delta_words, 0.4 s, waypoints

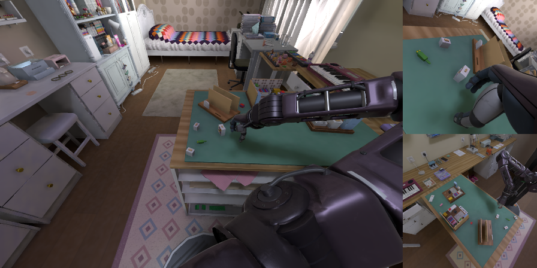R 138 376 360, 1 100 -1, -27 1 96, 45, tips 13 11 105, 20 69 105, 6 69 105, -8 34 55, -18 33 50. Base. Head -38 46. Camera 470, 0 72 69, 100 0 0

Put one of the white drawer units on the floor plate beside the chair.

R left 101 down 3 near 16 ccw 26t500500500i500500500m500500500r500500500l500500500 B500500500
